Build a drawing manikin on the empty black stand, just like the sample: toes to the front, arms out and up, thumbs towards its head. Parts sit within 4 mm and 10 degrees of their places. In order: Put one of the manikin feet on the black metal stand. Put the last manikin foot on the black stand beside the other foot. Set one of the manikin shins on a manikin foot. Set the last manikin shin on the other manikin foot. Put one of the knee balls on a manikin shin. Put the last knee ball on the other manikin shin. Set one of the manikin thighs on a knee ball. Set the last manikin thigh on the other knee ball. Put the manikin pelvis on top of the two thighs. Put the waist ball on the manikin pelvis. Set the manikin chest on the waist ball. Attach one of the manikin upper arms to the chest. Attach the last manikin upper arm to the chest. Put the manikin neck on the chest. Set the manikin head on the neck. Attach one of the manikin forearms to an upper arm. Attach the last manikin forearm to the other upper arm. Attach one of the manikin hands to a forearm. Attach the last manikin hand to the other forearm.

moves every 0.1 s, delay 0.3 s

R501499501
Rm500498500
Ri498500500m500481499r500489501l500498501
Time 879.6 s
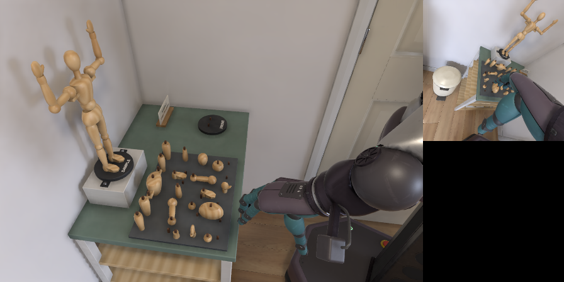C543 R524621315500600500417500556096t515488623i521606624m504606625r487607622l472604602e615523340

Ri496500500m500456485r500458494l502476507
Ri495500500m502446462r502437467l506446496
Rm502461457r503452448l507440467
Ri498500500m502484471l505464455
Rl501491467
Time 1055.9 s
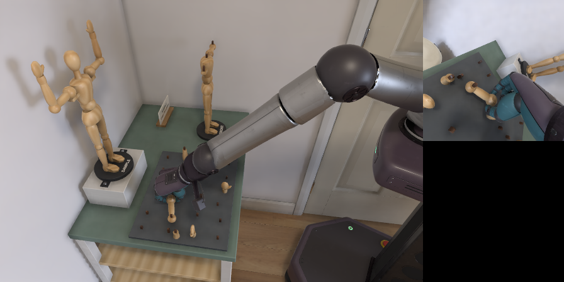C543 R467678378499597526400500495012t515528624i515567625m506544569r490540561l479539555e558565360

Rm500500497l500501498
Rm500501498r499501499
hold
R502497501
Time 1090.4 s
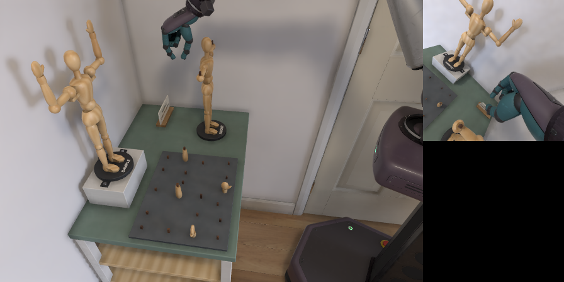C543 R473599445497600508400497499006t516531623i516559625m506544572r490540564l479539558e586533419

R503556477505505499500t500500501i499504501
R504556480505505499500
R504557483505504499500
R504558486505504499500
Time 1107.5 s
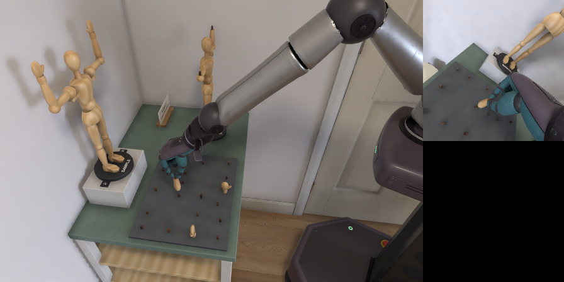C543 R471660386500600500401500517000t515539625i516556626m507544567r490541560l478541554e563547380

hold
R502489502
R503478505
R506464512
R508455518
R510448524500501501500
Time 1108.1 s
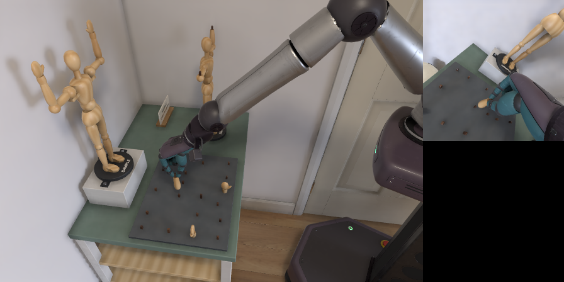C543 R471658386500600500401500517000t515539625i516556626m507544567r490541560l478541554e564547380

R512446528
R513447531501501501500
R513447533
R513448535
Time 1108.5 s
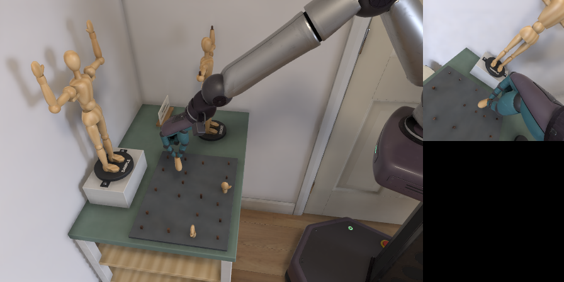C543 R474642393499600500402499517000t515539625i516556626m507544567r490541560l478541554e571537386

R514448536500501501500
R514449536
R515450536500501501500
R515451537
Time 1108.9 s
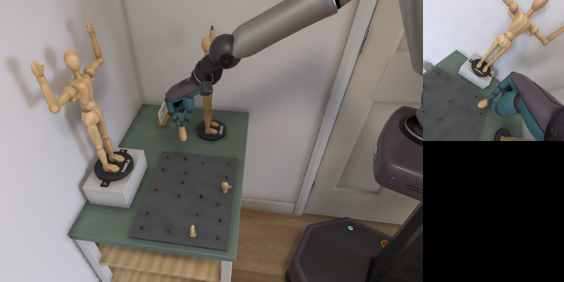C543 R478623405498600501402498518000t515539625i516556626m507544567r490541560l478541554e582528394

R515452539500501500500
R516453540500501501500
R516454540501501501500
R516458539
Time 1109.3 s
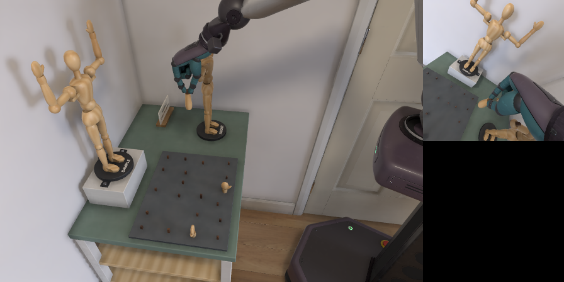C543 R483605419497600501402497519000t515539625i516556626m507544567r490541560l478541554e592522400

R514465536500501500500
R511477529
R509489521
R506497512
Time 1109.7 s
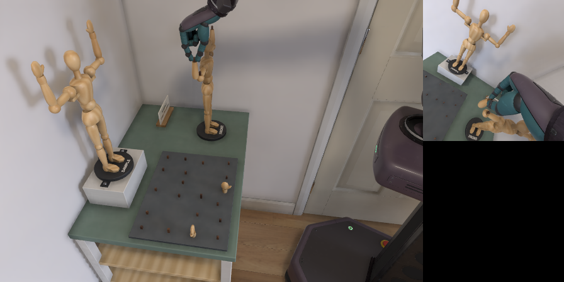C543 R488589433496600502402496521000t515539625i516556626m507544567r490541560l478541554e600518405

hold
hold
hold
R501503500501500501500
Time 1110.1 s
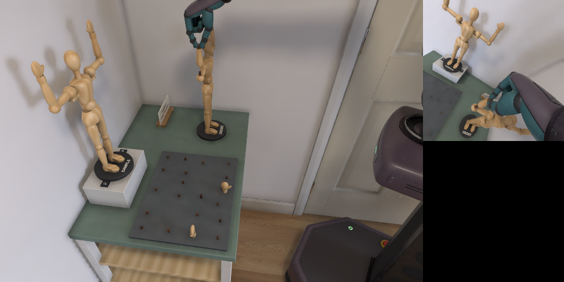C543 R490585440496600502402496521000t515539625i516556626m507544567r490541560l478541554e602518407

R501508500
R502511500
R502511500
R502508501
R502507500
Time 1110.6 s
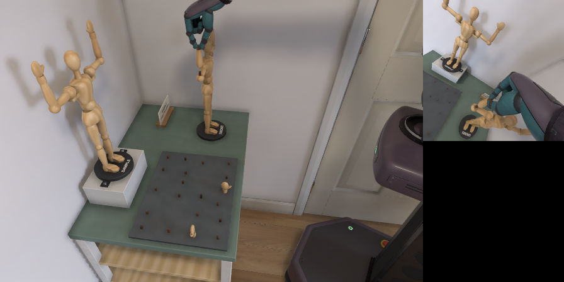C543 R490587440496600502402495521000t515539625i516556626m507544567r490541560l478541554e602518407

R502506500
R501505500
hold
hold
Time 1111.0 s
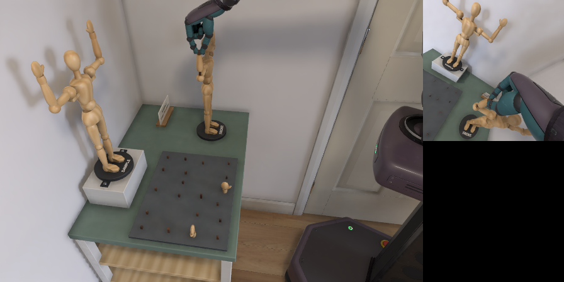C543 R490590440496600502402495521000t515539625i516556626m507544567r490541560l478541554e602519408

R502500500
hold
hold
R501501500
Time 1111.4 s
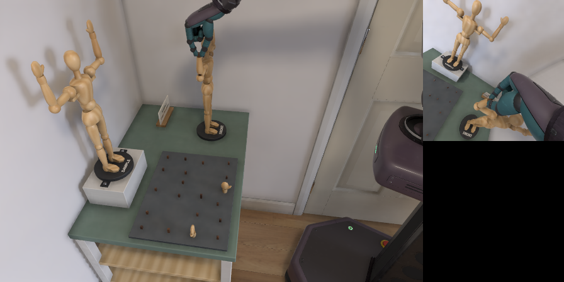C543 R490592440496600503402495521000t515539625i516556626m507544567r490541560l478541554e601519408

R501504500
R502505501
R502504501500498500500t500505498i501495498r500501499
Rt500502500i500498500r500501500
Rt500499500i500501500r500499500
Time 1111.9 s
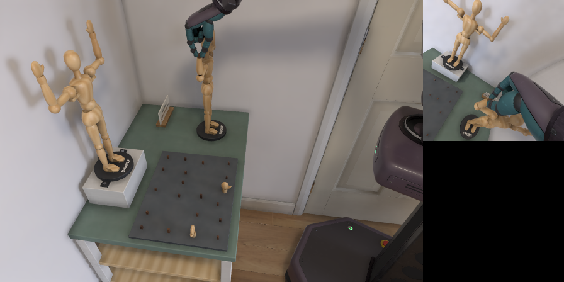C543 R490593440496600503402495521000t515539625i516556626m507544567r490541560l478541554e601519408

Rt500497500i499503500r500499500
Rt500495500i499505500
Rt500492499i499508499m500500502r500500502l500500502
Rt500494499i499504499r500500504
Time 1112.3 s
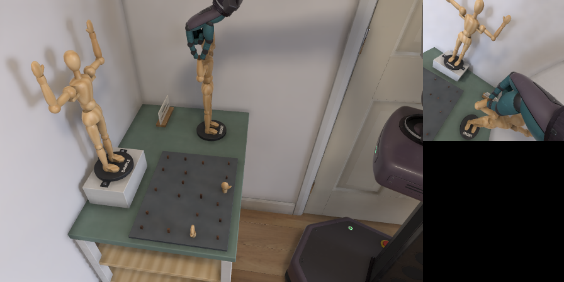C543 R490594440496600502402495519000t515538625i516557626m507544566r490541559l478540554e601519409

Rt500497500m500500502
Rm500500502r500501503l500500502
Rr500500502
Rm499500502r500500502l500500502
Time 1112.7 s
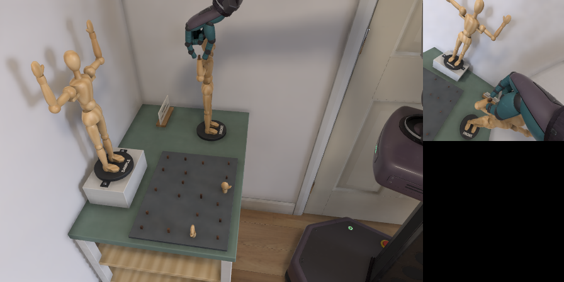C543 R490594440496600502402495519008t515531624i515563625m507544568r490540561l478540555e601519409

Ri500499500m499500502
Rm500500502r500500501
Rm500500502l501499501
Rm500500502
R501495500m500500502
R501491500
R501486500m500500501l500500501
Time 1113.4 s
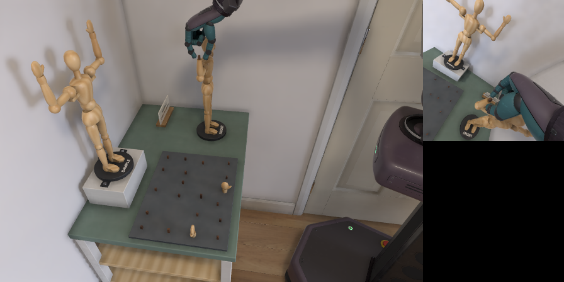C543 R490594440496600502402495519008t515530625i515563625m506544572r490540566l478540559e601519409

R502483499500501500500
R505484492499504500500
R508488483499507500500t501498499i500503500
R510502474500512500500
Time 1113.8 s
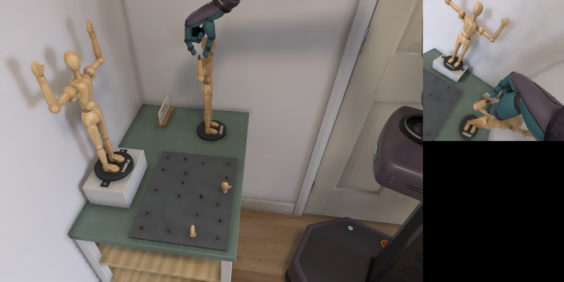C543 R490591440496600502402495519008t515530625i515563625m506543574r490540566l479539559e602519409

R511517470500517499500t500498500
R512528468500520499500
R512532469500522500500
R512534471500522500500
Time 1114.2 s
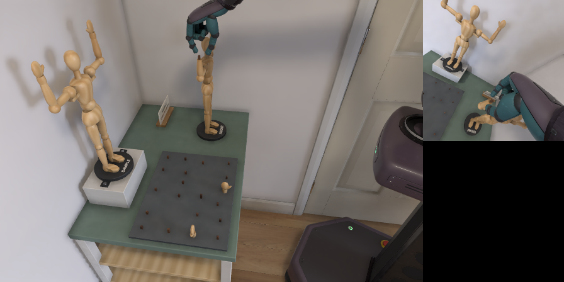C543 R493589434496600502405496530011t515529624i515565625m506544574r490540566l478539560e604516403

R511534472500522500500
R510535473499521499500
R510536474499521499500
R510537475500522500500
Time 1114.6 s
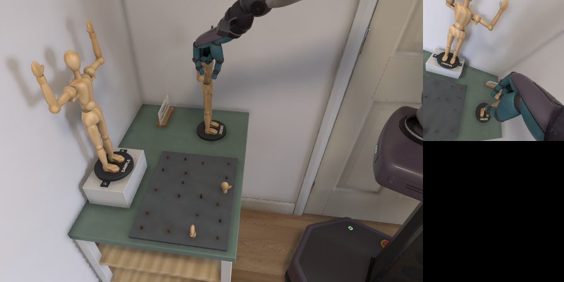C543 R497601423497600503416496554012t515528625i515565625m506544574r490540566l478539560e603515390

R510537476500522500500e481512471
R510537476500522500500
R510538477499522500500
R510539477500522500500
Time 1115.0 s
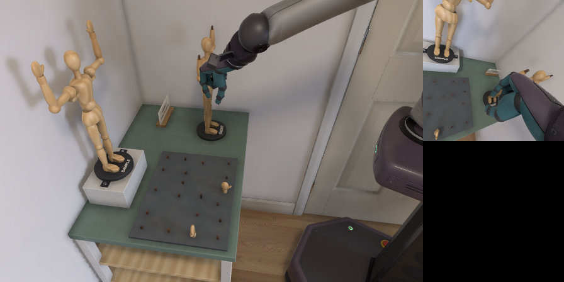C543 R500614413499600503433497575012t515528625i515565625m506544574r490540566l478539560e597517379

R509539478500521500500
R508539478499521500500
R508539480499521500500
R509541481499522500500
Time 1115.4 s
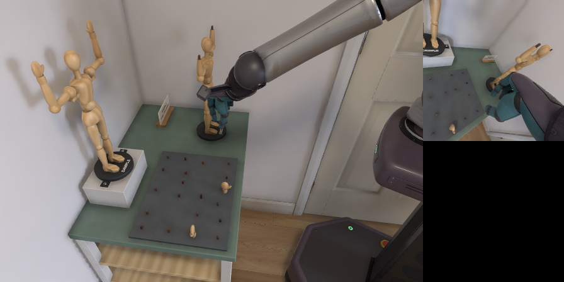C543 R503628405499600502456498590012t515528625i515565625m506544574r490540566l478539560e589523368

R508541482499521500500
R507542483499521500500
R506542485499521500500
R506540487499520500500
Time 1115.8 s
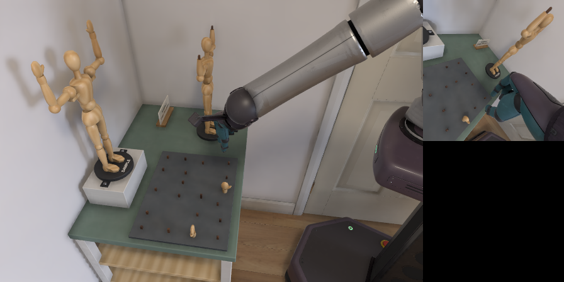C543 R506643397500600501482498598012t515528625i515565625m506544574r490540566l478539560e581532359

R505537490499517500500
R504530494499512500500
R503523497500507500500
R501513499
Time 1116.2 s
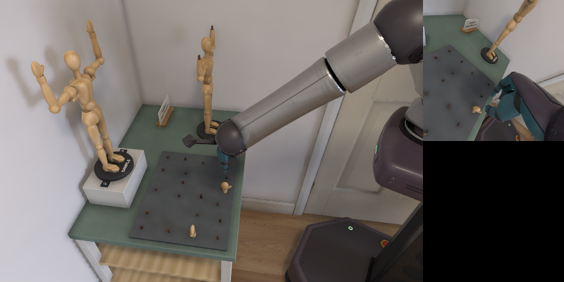C543 R507658392500600501508499600012t515528625i515565625m506544574r490540566l478539560e572544353

hold
hold
hold
hold
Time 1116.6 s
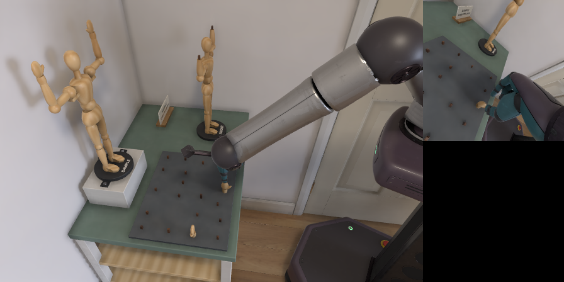C543 R508666390500600501516499599012t515528625i515565625m506544574r490540566l478539560e568552352

hold
R502506501
R502512501
R501518501
R501519500
R501519500
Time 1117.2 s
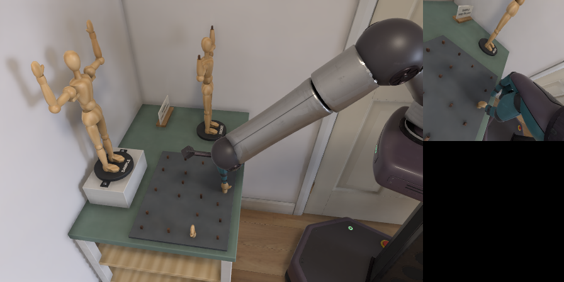C543 R508668391500600501516499599012t515528625i515565625m506544574r490540566l478539560e567552352

R501516500
R501512500
R501508500
hold
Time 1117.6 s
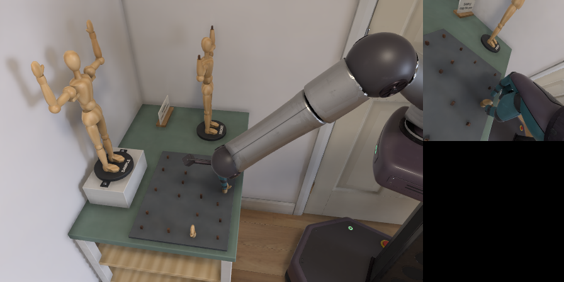C543 R508675391500600501516499599012t515528625i515565625m506544574r490540566l478539560e565557351

R502502501
hold
Rt500506500i500497501
R501499500
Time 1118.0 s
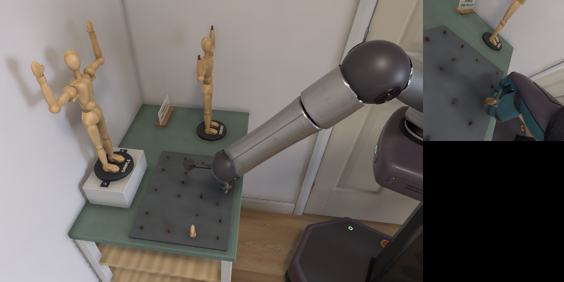C543 R508678391500600500516499599012t515528625i515565625m506544574r490540566l478539560e564560350

Rt500506500i500495500
Rt500505500i501493500
Rt500503500i501493500
Rt500500499i501494500
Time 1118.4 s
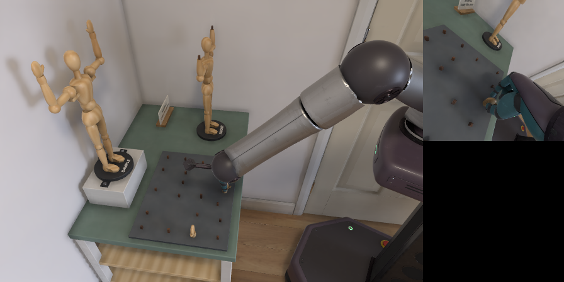C543 R508678391500600500516500599005t515533625i515563626m506544574r490540566l478539560e564560350

Rt500502499i500495499
Rt501508498i501494498m500500499r500500499l500500499
Rt501510498i501494498m500500497r500500497l501500497
hold
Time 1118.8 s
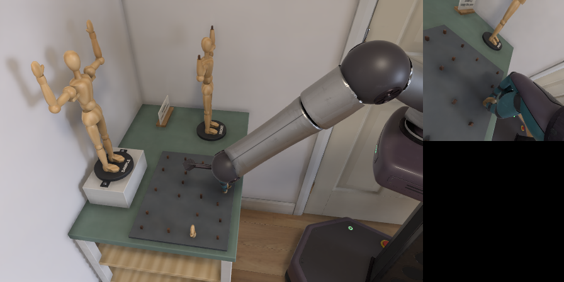C543 R508678391500600500516500599001t515534625i516557626m506544574r490540566l478539560e564560350

Rt501507498i501494498m500500497r500500497l501500497
R501498501m500500497r500500497
R501496501m500500497l500500498
R501493501
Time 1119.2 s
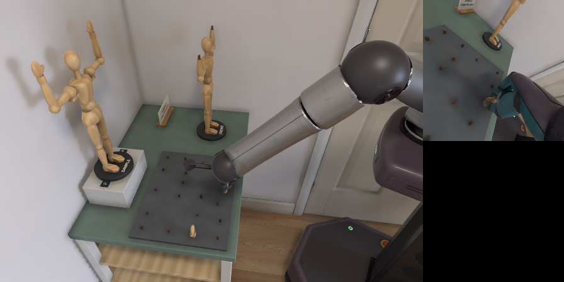C543 R508678391500600500516500599000t515535625i516556626m506544571r490540563l479539557e564560350

R501488500t500507498m500500498r500501498l500501498
R501483500
R501479500
R501476500e507483506
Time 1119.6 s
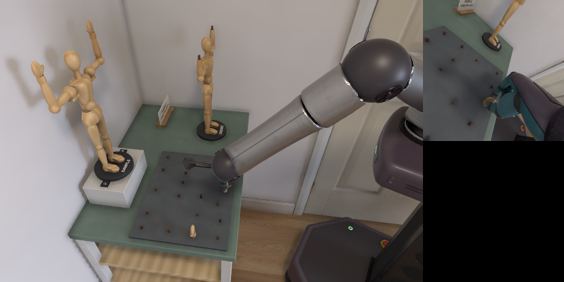C543 R508677391500600500516500599000t515535625i516556626m506544568r490540560l479540555e564559351

R501480500e505486506
Re503492504
R501495500
hold
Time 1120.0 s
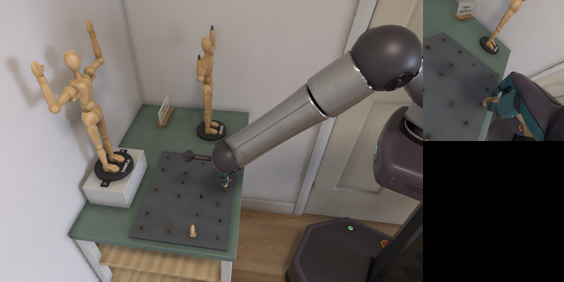C543 R508669391500600500516500599000t515535625i516556626m506544567r490541559l479541553e566554351

hold
hold
R501490501499498500500
R501480502500496500500
